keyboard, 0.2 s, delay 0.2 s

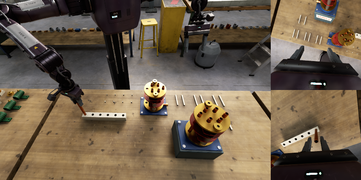R -342 571 427, 0 100 0, -92 0 39, 30. L 304 387 628, 5 92 -39, -99 0 -12, 82. Base. Camera 736, -3 75 67, 100 4 0

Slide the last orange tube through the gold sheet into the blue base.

R> x30
